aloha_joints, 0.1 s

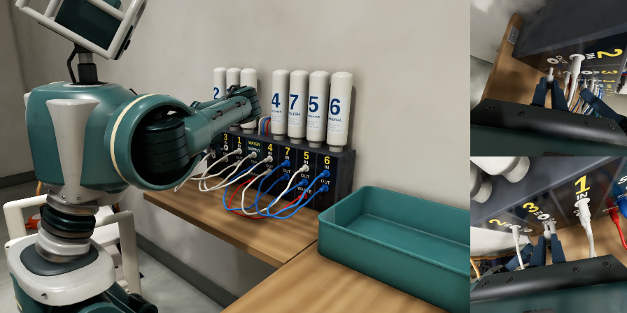R joints 97 -10 -105 70 -117 62 -82, 557 165 921, 61 19 -77, -1 -97 -25, 12. L joints 91 66 -113 100 -62 15 -156, 558 245 874, 60 -57 -57, 0 -70 71, 12. Torso joints 338. Base. Camera -294 -739 1273, 69 66 -29, 69 -73 -1
[1.586, 1.146, -1.978, 1.738, -1.086, 0.254, -2.725, 0.11, 1.695, -0.172, -1.837, 1.230, -2.035, 1.074, -1.432, 0.11, 0.338, 0.000, 0.000, 0.000]

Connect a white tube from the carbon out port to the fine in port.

[1.548, 1.139, -1.918, 1.704, -1.026, 0.322, -2.792, 0.00, 1.692, -0.163, -1.833, 1.231, -2.029, 1.063, -1.445, 0.00, 0.338, 0.000, 0.000, 0.000]
